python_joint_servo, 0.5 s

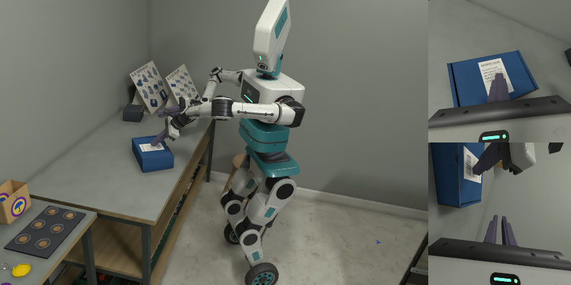R joints 50 75 -85 133 147 54 15, 525 -260 992, 98 13 -14, 14 2 99, 12. L joints 96 0 -117 83 -125 45 107, 578 -120 889, 58 -31 -75, -10 -94 31, 0. Torso joints 362. Base. Camera 769 1313 1663, -30 -84 -46, -95 29 9
right.servo_j([0.877, 1.315, -1.485, 2.327, 2.564, 0.946, 0.259])
right.gripper.move(0.012)
left.servo_j([1.682, -0.004, -2.050, 1.449, -2.190, 0.791, 1.875])
left.gripper.move(0.000)
torso.move(0.362)
base.move(0.000, 0.000, 0.000)

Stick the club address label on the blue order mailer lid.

right.servo_j([0.878, 1.316, -1.483, 2.327, 2.563, 0.945, 0.259])
left.servo_j([1.707, 0.008, -2.023, 1.546, -2.198, 0.856, 1.924])
